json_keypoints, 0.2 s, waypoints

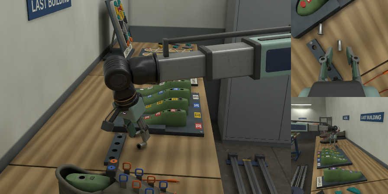R 650 74 54, -22 -36 -91, -86 51 1, 38. Camera 547 1041 517, 8 -94 -34, -100 -9 2
{"arm": {"points": [675.5, 116.3, 162.7, 674.7, 58.8, 53.4, 624.7, 88.3, 53.7]}}

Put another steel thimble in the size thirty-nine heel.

{"arm": {"points": [676.1, 116.1, 128.6, 674.2, 58.0, 19.7, 625.1, 89.0, 19.5]}}
